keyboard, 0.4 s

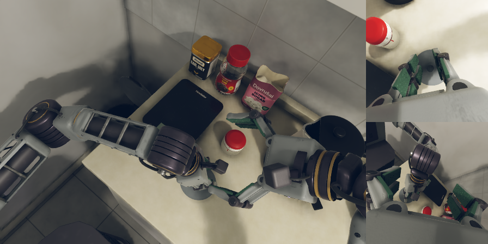R 115 411 161, -65 65 40, 24 -32 92, 112. L 123 656 193, 44 90 6, 12 1 -99, 36. Camera 1607, 9 88 47, 100 -10 0

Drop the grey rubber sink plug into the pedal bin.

L> d1 f10
